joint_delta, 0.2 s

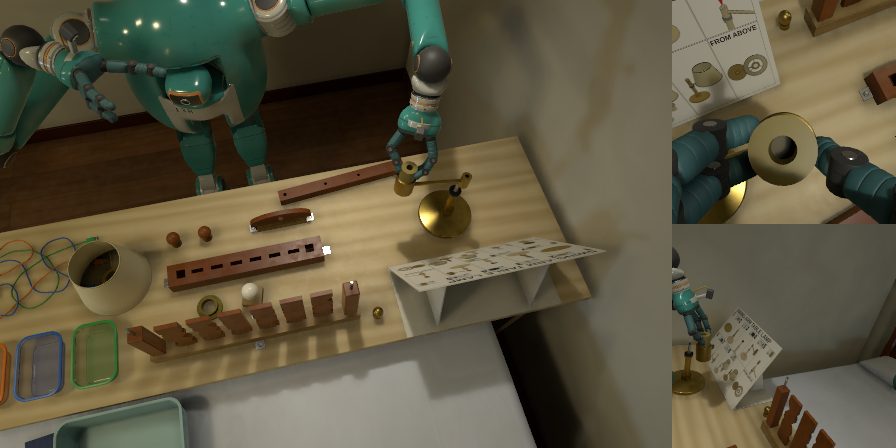R joints 74 55 -1 136 73 -67 109, 389 -53 546, 57 82 -7, 79 -53 32, 126, tips 0 -75 146, 12 74 147, -12 74 147. L joints 85 104 -67 93 -66 65 -106, 509 461 293, 45 -22 -86, -44 -90 0, 26, tips 0 22 145, 12 -21 147, -12 -20 146. Torso joints 469. Base. Camera 1039 175 1217, -42 9 -90, 21 98 0

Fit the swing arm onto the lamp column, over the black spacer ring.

R499500500500500500500500 L499500499508489508509485t500474489i500523491m500518493 B500500500
